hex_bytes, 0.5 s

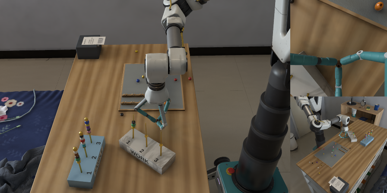R 16 905 849, 1 100 0, 99 -1 -16, 8, tips 0 -10 167, 9 5 167, -10 6 167. Base. Camera 1729, -2 66 75, 100 4 0

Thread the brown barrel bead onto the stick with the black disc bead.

5FE67231C800800800FFF800800800800800800800800800800800800
